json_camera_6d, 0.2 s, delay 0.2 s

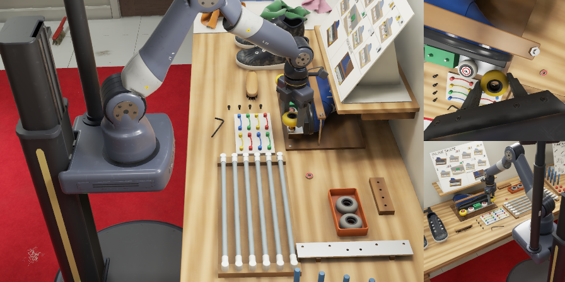R 241 -70 1733, 2 77 64, 56 52 -65, 56. Base. Camera 1144, -4 -77 -63
{"arm": {"position": [0.241, -0.070, 1.733], "rotation": [0.826, -0.373, 0.422, 0.563, 0.515, -0.646], "gripper": 0.056}, "base": [0.000, 0.000, 0.000]}

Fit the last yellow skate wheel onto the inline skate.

{"arm": {"position": [0.240, -0.069, 1.731], "rotation": [0.826, -0.372, 0.423, 0.563, 0.510, -0.651], "gripper": 0.045}, "base": [0.000, 0.000, 0.000]}
